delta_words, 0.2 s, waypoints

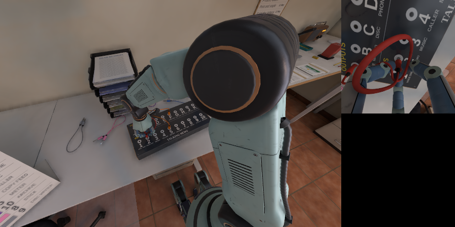R -132 547 297, 0 100 0, 20 0 -98, 13, tips 0 -14 147, 13 8 147, -13 8 146. Base. Camera 1393, 0 79 62, 100 0 0

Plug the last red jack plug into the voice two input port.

R down 2 near 2 tipnear 1 close 8t500505500i495497500m501500500 B500500500
